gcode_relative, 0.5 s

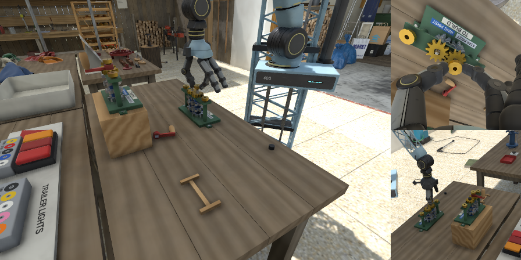R 406 -327 164, 0 0 -100, 24 97 0, 22, tips 0 -25 176, 30 114 165, 0 20 178, -30 114 166. Base. Camera 1179 -36 436, -79 -31 -52, -36 93 -2

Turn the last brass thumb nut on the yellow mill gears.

G91 G1 X-0.9 Y-0.9 Z0.0 A0.0 B-0.1 C-45.9 S7.1
M100 (index) 0.0 -12.1 6.8
M100 (ring) 0.0 -12.1 7.1
